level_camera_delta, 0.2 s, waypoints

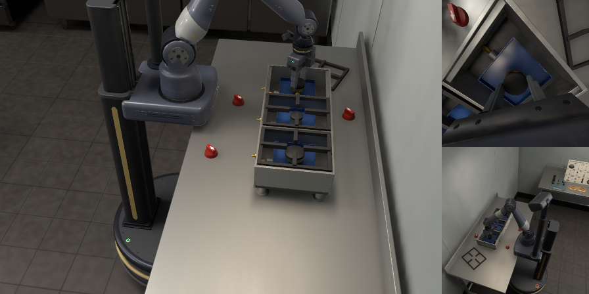R 270 972 1417, 0 100 0, 62 -1 79, 50. Base. Camera 1095, 0 67 74, 100 0 0

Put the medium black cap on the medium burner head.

R500509500500500500491 B500500500
